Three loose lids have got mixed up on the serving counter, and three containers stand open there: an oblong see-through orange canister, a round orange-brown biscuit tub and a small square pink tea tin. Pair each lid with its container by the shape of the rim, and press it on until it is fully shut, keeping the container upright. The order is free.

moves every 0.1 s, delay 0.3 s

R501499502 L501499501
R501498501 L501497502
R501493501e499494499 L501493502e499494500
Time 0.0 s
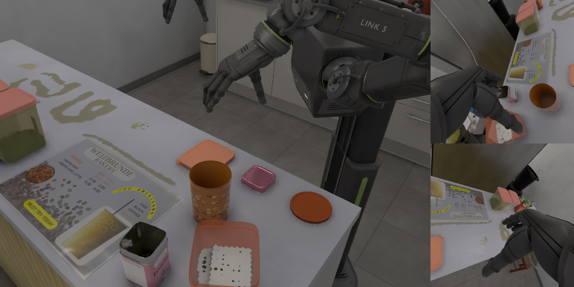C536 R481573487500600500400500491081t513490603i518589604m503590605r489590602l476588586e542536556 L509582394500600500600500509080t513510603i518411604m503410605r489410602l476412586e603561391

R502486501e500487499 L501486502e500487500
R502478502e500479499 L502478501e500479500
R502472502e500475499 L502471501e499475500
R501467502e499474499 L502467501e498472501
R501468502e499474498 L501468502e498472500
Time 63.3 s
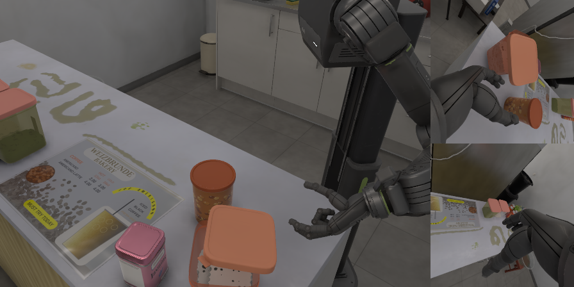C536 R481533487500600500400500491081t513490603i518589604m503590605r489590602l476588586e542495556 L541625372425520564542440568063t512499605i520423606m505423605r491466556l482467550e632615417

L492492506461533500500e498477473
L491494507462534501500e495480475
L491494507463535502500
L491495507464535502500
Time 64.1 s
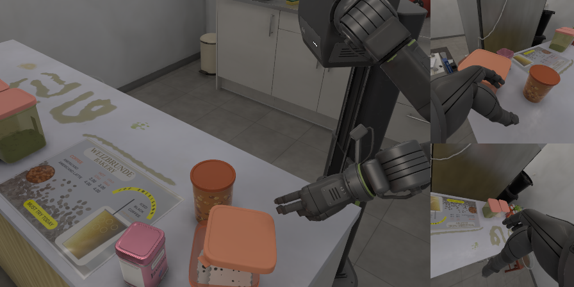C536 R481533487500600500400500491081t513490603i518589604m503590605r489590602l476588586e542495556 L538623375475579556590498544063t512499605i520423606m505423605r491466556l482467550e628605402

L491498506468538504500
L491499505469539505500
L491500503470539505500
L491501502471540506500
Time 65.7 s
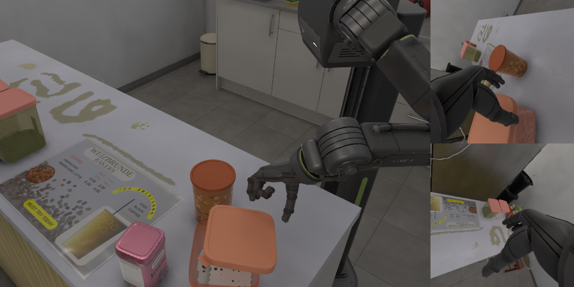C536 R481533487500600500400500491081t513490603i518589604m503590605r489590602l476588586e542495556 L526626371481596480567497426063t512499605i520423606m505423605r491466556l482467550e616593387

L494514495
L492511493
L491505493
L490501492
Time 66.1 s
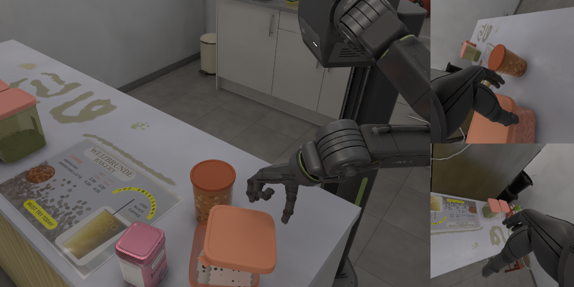C536 R481533487500600500400500491081t513490603i518589604m503590605r489590602l476588586e542495556 L525628370481596480567497426063t512499605i520423606m505423605r491466556l482467550e615594387

L490499492500499500500
L490497491
L490497491500498500500
L490496491i500499500
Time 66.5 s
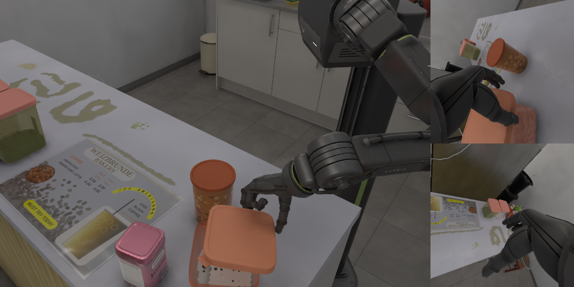C536 R481533487500600500400500491081t513490603i518589604m503590605r489590602l476588586e542495556 L522630368481596480567497426063t512499605i520423606m505423605r491466556l482467550e611593385

L490497492t501495500i500502500m500503500r500500499
L491497493499499500500t501500500i500500499m500499500
L493497494499499501500t500496500i500502500m500502500
L495498496t500491500i500504500m500504500r500500498l500500498
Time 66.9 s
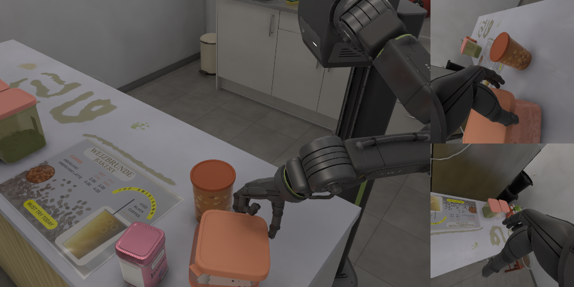C536 R481533487500600500400500491081t513490603i518589604m503590605r489590602l476588586e542495556 L518630364482596480568498427063t512499605i520422606m505423605r491466556l482467550e607591382

L496499497t500502500i500499500m500499500r500500501l501500500
L497499498r500500501l500500501
L502497502500500500500t499506499
L506493506t499499499i500503500
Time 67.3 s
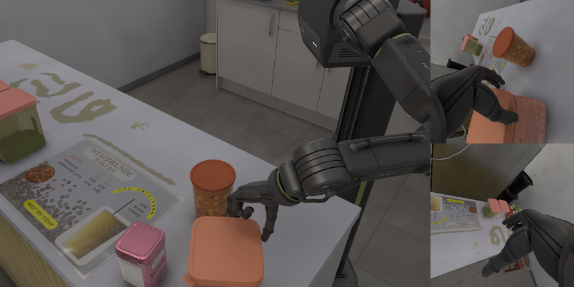C536 R481533487500600500400500491081t513490603i518589604m503590605r489590602l476588586e542495556 L515629362481596479569497427056t513494605i520426605m505424605r491466554l482467549e605589381

L507483506500499500500t500496500i500505500
L504475503501498499500t500494500i500505500
L497476496503494497500t500494500i500505500
L490483490505489496500t500495500e486480490
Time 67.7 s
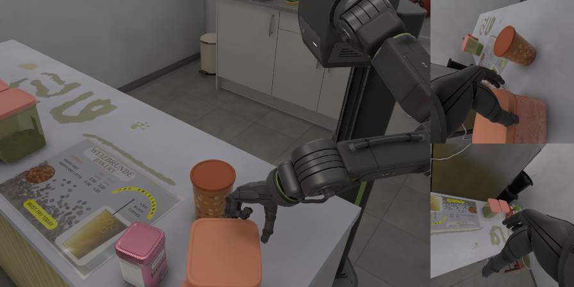C536 R481533487500600500400500491081t513490603i518589604m503590605r489590602l476588586e542495556 L515629362481596479569497427063t513499604i520424605m505422605r491466555l482467550e605589381

L485491484507485495500t500493500i500504500m500505500e481478489
L482495482509482494500t501480497i499510499m500513499r500500498l501500498
L482496480510481494500t499500500i500501500m500504500r500501500l501500500
L482497480510481495500t500504500m500501500r500500501
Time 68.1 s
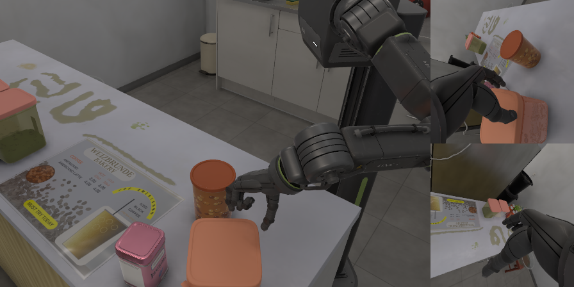C536 R481533488500600500400500491081t513490603i518589604m503590605r489590602l476588586e542495556 L514621360486597481574498433052t513491604i520431605m505422605r491466556l482467550e602585379

L483497480509481496500t500510501m500501500r500500501l500500501
L484497482509482496500i501498500m500502500
L487497485507485497500m500502500
L491497489505489498500t500501500i500499500
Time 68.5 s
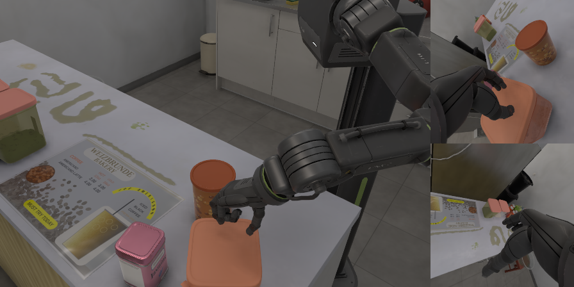C536 R481533487500600500400500491081t513490603i518589604m503590605r489590602l476588586e542495556 L508621354496600491587499450043t512487604i519433605m505429605r492466556l482467550e594577376

L495497494
hold
hold
hold
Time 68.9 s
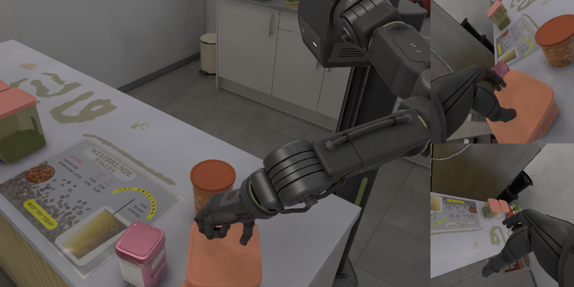C536 R481533487500600500400500491081t513490603i518589604m503590605r489590602l476588586e542495557 L504620349500600499594500465046t513490604i520432605m505431605r492466556l482467550e589570375

L502499502
hold
hold
hold
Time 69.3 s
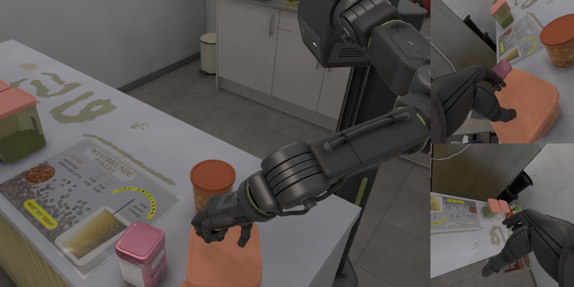C536 R481533487500600500400500491081t513490603i518589604m503590605r489590602l476588586e542495557 L503620348500600500594500466046t513490604i520431605m505431605r492466556l482467550e588570375

hold
L503498502
hold
hold
